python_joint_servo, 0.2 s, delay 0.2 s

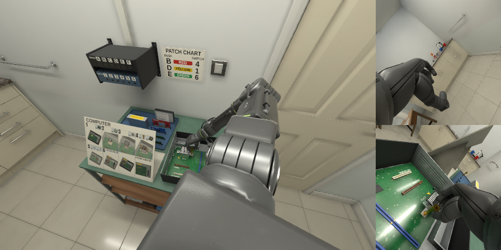R joints -13 86 -47 86 10 17 54, 305 -494 84, 0 0 -100, 89 45 0, 10, tips 10 27 105, 20 51 105, 5 49 104, -8 34 53, -17 33 48. L joints 13 53 -8 126 29 -64 26, 530 299 378, 41 8 -91, -90 15 -40, 28, tips 13 -11 91, 13 -67 92, 5 -36 62, -8 -34 55, -18 -33 50. Torso joints 921. Base. Head -60 46. Camera 91 -72 773, 35 -60 -72, -87 -50 0
right.servo_j([-0.223, 1.496, -0.822, 1.501, 0.179, 0.297, 0.949])
right.gripper.move(0.010)
right.move_thumb(0.010, 0.027, 0.105)
right.move_index(0.020, 0.051, 0.105)
right.move_middle(0.005, 0.049, 0.104)
right.move_ring(-0.008, 0.034, 0.053)
right.move_little(-0.017, 0.033, 0.048)
left.servo_j([0.228, 0.929, -0.142, 2.204, 0.510, -1.124, 0.461])
left.gripper.move(0.028)
left.move_thumb(0.013, -0.011, 0.091)
left.move_index(0.013, -0.067, 0.092)
left.move_middle(0.005, -0.036, 0.062)
left.move_ring(-0.008, -0.034, 0.055)
left.move_little(-0.018, -0.033, 0.050)
torso.move(0.921)
base.move(0.000, 0.000, 0.000)
head.move(-1.051, 0.799)

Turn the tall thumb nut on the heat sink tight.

right.servo_j([-0.903, 1.243, 0.074, 1.672, 0.893, -0.137, 0.328])
right.gripper.move(0.000)
right.move_thumb(0.015, 0.040, 0.101)
right.move_index(0.019, 0.046, 0.103)
right.move_middle(0.005, 0.047, 0.104)
right.move_ring(-0.008, 0.034, 0.050)
right.move_little(-0.017, 0.033, 0.045)
left.servo_j([0.231, 0.931, -0.141, 2.201, 0.514, -1.124, 0.459])
left.gripper.move(0.029)
torso.move(0.920)
head.move(-1.049, 0.799)
